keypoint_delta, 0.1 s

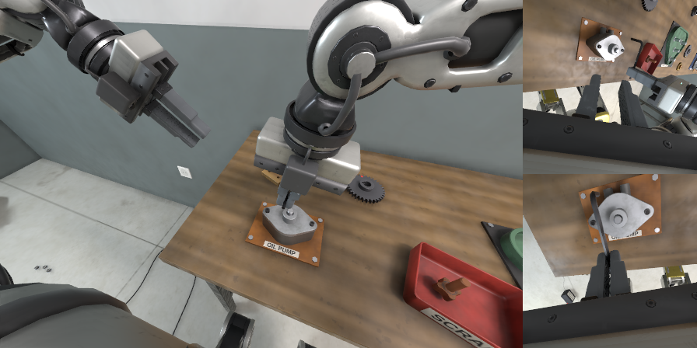R 40 231 182, -12 99 10, 94 15 -32, 4. L -104 152 248, 65 75 -11, 72 -65 -23, 25. Base. Head 19 44. Camera 1209, 0 70 72, 100 0 0

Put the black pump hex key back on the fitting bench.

R518505501456484515446491518 L547520509503493488505496487 B500500500
